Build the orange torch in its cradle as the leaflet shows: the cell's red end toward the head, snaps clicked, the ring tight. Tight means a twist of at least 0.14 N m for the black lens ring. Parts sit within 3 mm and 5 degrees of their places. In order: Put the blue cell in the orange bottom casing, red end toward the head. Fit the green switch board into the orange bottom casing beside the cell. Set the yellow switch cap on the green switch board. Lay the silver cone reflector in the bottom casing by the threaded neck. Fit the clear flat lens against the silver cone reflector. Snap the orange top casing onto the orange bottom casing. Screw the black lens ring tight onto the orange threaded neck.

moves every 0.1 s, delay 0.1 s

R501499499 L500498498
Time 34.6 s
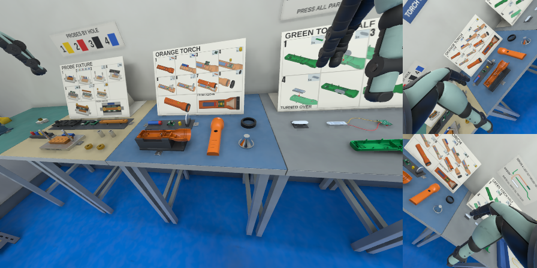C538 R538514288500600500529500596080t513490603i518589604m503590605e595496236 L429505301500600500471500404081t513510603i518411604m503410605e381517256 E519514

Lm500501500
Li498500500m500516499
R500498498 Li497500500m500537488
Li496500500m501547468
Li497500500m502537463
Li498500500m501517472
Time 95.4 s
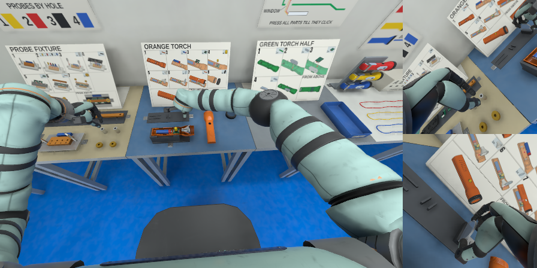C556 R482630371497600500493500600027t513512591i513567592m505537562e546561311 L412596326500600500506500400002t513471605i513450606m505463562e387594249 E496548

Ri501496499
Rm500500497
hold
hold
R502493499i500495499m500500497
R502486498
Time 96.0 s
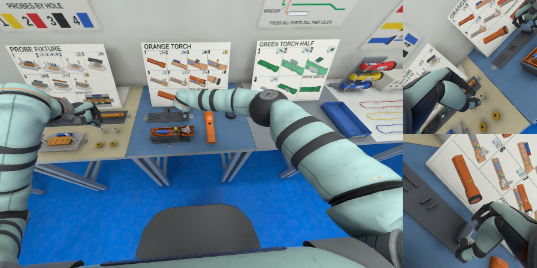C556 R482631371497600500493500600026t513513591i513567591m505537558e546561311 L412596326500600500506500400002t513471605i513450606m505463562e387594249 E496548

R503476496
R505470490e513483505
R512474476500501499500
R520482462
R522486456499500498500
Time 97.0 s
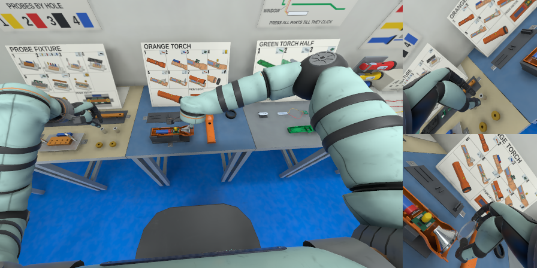C556 R493615343499600501494499600026t513513591i513567591m505537555e563540314 L412596327500600500506500400002t513471605i513450606m505463562e387595249 E496548

R500508495
hold
R501499498
hold
hold
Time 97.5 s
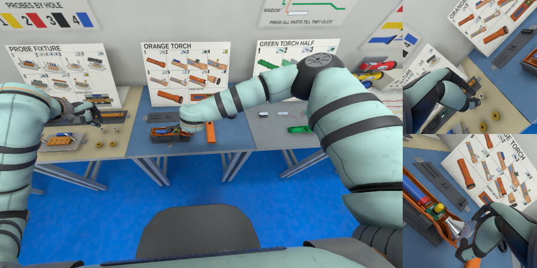C556 R493618339499600500494500600026t513513591i513567591m505537555e562541314 L412595326500600500506500400002t513471605i513450606m505463562e387594249 E496548

hold
R500503499500500497500
R500507499500500495500e486499500
R500506499e487496499
R500505499501500498500e491498499
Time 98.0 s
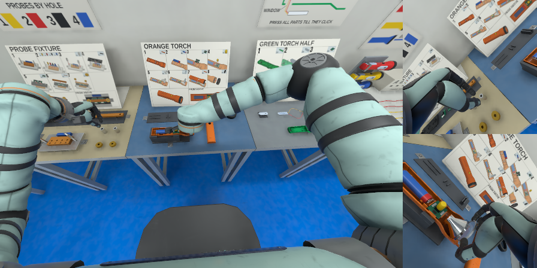C556 R493620339503600500494500600026t513513591i513567591m505537555e559541314 L412595326500600500506500400002t513471605i513450606m505463562e387594249 E496548

R501505499e494503500
R501504499e497504500
R501501499
hold
hold
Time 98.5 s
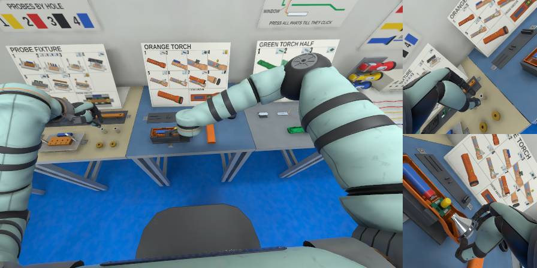C556 R492623339505600501494500600026t513513591i513567591m505537555e557541314 L412596327500600500506500400002t513471605i513450606m505463562e387595249 E496548

R501499499
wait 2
R501499499t500503500i500497500m500500499
Rt500501500i500499500m500500499
R501497499t500499500i500501500m500500501
Rt499499500m500500501
R501496499t498498500i500502500
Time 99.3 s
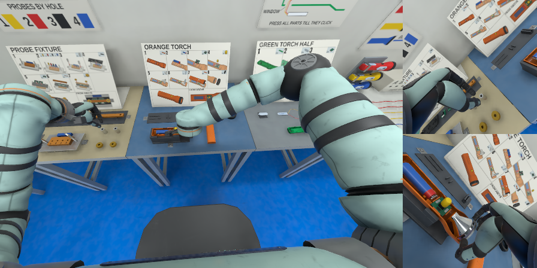C556 R492623339505600501494500600027t513512591i513568592m505537555e557542314 L412596327500600500506500400002t513471605i513450606m505463562e387595249 E496548

R501494499t500497501i500503501
R502490499t501496502i500504503
R502483499t501496503m500500502
R502479499t500497502m500500505
R501485499m500500505e493478497
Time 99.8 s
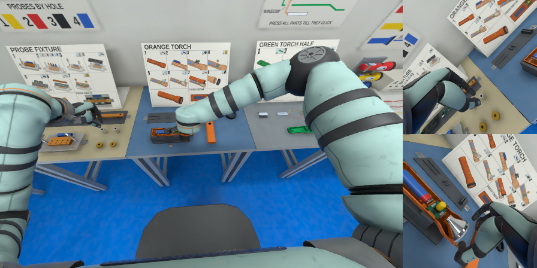C556 R493618339505600501494499600034t513508593i513572594m505537556e557538314 L412596327500600500506500400002t513471605i513450606m505463562e387595249 E496548

Rm500500504e484473495
Rm500500503e479470492
R502496500500499500500t500500501i500499500e480473491
R505488501500493500500t500500499i500499499e497476493
R509483503499486500500e517484498
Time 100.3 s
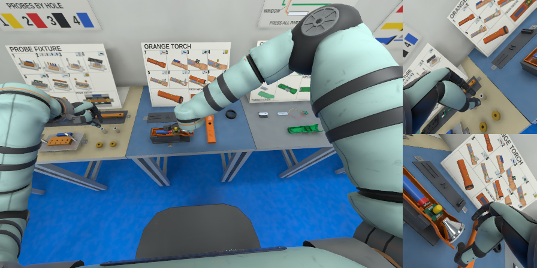C556 R493615339505600501491499600035t512507594i513572594m505537562e550524310 L412596327500600500506500400002t513471605i513450606m505463562e387595249 E496548

R512489505499478501500e530494501
R514495507499472501500
R515498508500469501500
R514499508500466502500
R514500507499465501500
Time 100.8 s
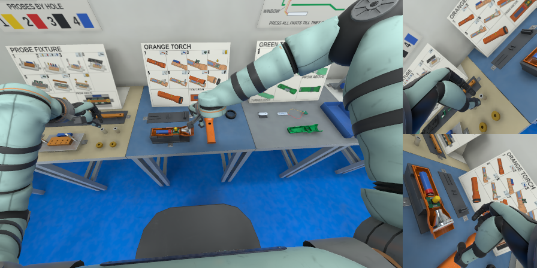C556 R499611343503600502446500584034t512507593i513571594m505537562e565519310 L412596327500600500506500400002t513471605i513450606m505463562e387595249 E496548

R515501507498465501500
R514500508498465501500
R513498510500466502500e454479493
R514501512501469502500e483505502
R518514508498471500500e499524510
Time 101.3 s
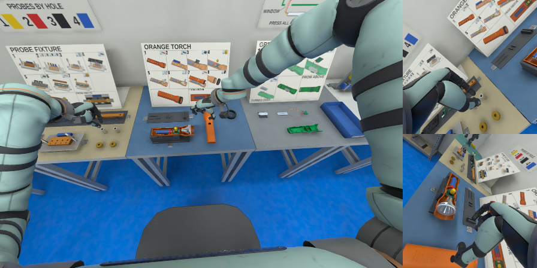C556 R506612349499600502405499533034t512507593i513571593m505537562e560511306 L412596327500600500506500400002t513471605i513450606m505463562e388595250 E496548

R520522509498476499500e503533513 Le501500502
R518526509499481500500e504535511
R512521506500487500500
R507514503500492500500
R503505500
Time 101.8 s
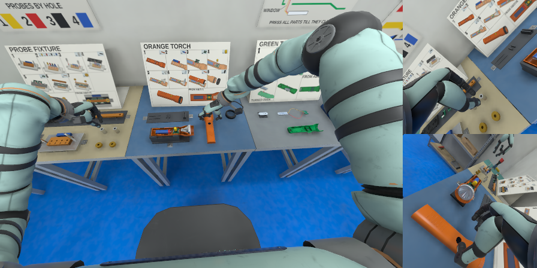C556 R514623353500600499400500496034t512507593i513571593m505537562e560526311 L412595326500600500506500400002t513471605i513450606m505463562e387595249 E496548

hold
R501498499501500500500
hold
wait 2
Rt501499503i500502504m500500505
Rt502494508i501509509m499505521
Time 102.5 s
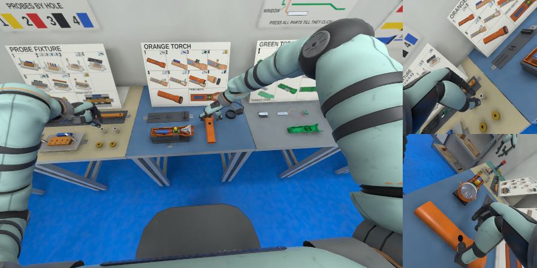C556 R515624353500600500400500494034t512507593i513571593m505537562e560528312 L412595326500600500506500400002t513471605i513450606m505463562e387595249 E496548

Rt499488511i503515510m498525538
Rt499485507i504515506m498545536
Rt500490503i504506502m499543522
Ri503499501
Rt500498500i501500500m501513500
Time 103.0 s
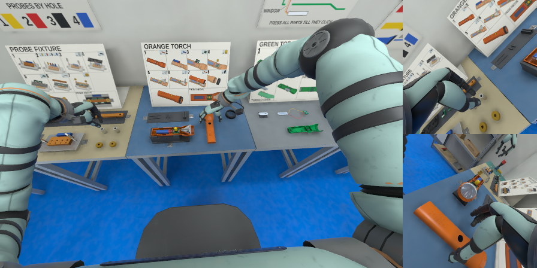C556 R515624353500600500400500494076t513492603i516589604m503574605e560528312 L412595326500600500506500400002t513471605i513450606m505463562e387595249 E496548

Rm500509500
hold
Rt500499500
hold
hold
hold
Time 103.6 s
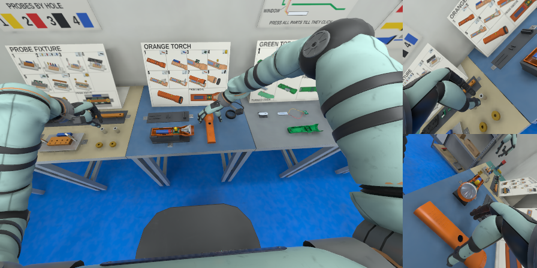C556 R515624353500600500400500494080t513490603i517589604m503590606e560528312 L412595326500600500506500400002t513471605i513450606m505463562e387595249 E496548

R501505499t500503501i500492501m500496499
R501512500t500509501i500486501m500490499
R501517500t500512501i500485501m500489500
R501518499t500512500i500494500m500487500
R501514499t500510500i500495500m500494500
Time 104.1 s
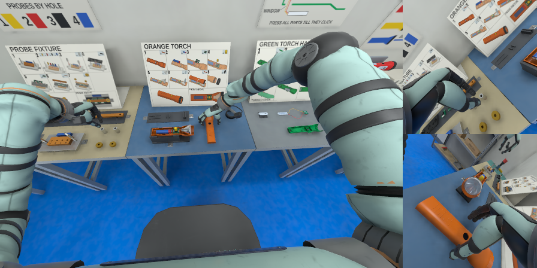C556 R515631354500600500400500494065t513499605i517575605m503580605e560532313 L412595326500600500506500400002t513471605i513450606m505463562e387595249 E496548

R501508499t500504500m500495500
R501503499t500503500m500499500
Rt500509500i500494500m500496500
Rt500505500m500496500
Rt500509500i500491500m500490500
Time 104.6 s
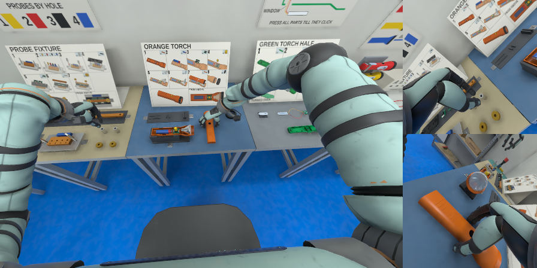C556 R515634354500600500400500494049t513509605i517569605m503573605e559537313 L412595326500600500506500400002t513471605i513450606m505463562e387595249 E496548

Rt500510500i500490500m500488500
Ri500495500m500488500
Rt500498500i501500500m500495500
Rt500505499i500496499m500499499
Rt501516496i500489498m500497498
Rt502526493i499485496m500494498
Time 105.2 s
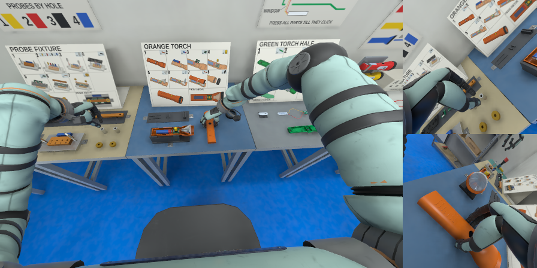C556 R515634354500600500400500494035t513514605i518562605m503562605e559537313 L412595326500600500506500400002t513471605i513450606m505463562e387595249 E496548

Rt502525493i499484496m500493498
R501498498t502525493i500483496m501491498
R501493498t502524493
R500486499
R499475498500502500500
R496465497500503500500
